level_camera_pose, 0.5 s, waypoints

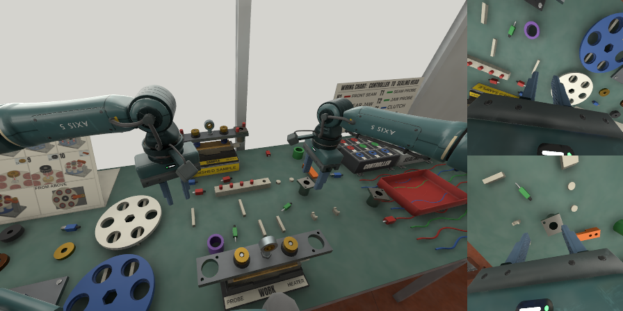R 239 390 410, 0 100 0, -16 0 99, 64. L -126 325 281, 0 100 1, -89 0 -45, 27. Base. Camera 483, 0 60 80, 100 0 0
R560597353500600500484500599064 L468581320500600501411500455027 B500500500

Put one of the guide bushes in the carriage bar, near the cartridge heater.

R558599357500600501466499594064 L468581320500600501410500456027
